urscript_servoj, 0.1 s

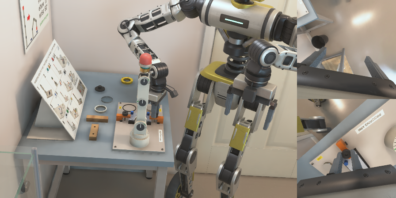R joints 37 56 -78 120 48 -77 147, 289 -209 59, 0 0 -100, 99 16 0, 23. L joints 90 38 -76 77 -93 104 -142, 528 235 353, 0 0 -100, 0 100 0, 110. Torso joints 454. Base. Camera 1469 452 936, -74 -44 -51, -55 83 8
servoj([0.6474, 0.9775, -1.3612, 2.1029, 0.8464, -1.3437, 2.5632]) # right
rq_move(201) # right
servoj([1.5729, 0.6685, -1.3215, 1.3385, -1.6279, 1.8147, -2.4785]) # left
rq_move(0) # left
set_torso([0.454])
set_base([0.000, 0.000, 0.0000])

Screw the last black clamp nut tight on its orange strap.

rq_move(168) # right
set_base([0.000, 0.000, 0.0004])
